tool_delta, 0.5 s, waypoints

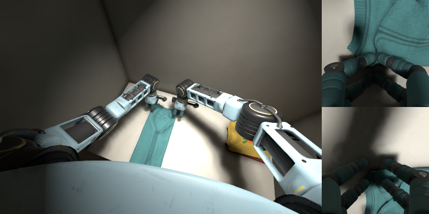R 109 684 355, -2 100 -5, -33 -5 -94, 21, tips 19 -19 130, 19 18 130, -19 18 130, -19 -18 131. L -55 703 407, -1 100 -5, -33 -5 -94, 0, tips 18 9 128, 19 -7 128, -19 -5 127, -19 5 127. Base. Camera 719, 0 87 50, 100 0 0

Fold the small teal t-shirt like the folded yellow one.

R492503510499500500499t500500501i500500501m500501501r500499501 L500500500500500500500t500479489i500529479m500527481r500474481
